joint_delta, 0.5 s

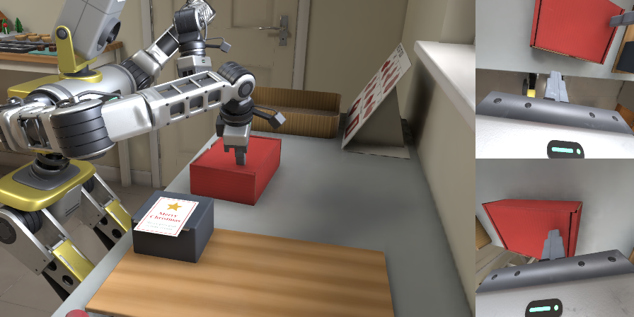R joints 105 30 -91 85 -63 81 -135, 478 -52 95, -4 37 -93, 17 -91 -38, 0. L joints 144 45 -105 127 122 -74 78, 323 101 161, 25 -20 -95, -2 -98 20, 0. Torso joints 221. Base. Camera 731 -891 480, -27 87 -40, 95 31 2

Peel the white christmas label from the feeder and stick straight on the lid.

R589603527621518517553500 L502514498503501490491500 B500500500
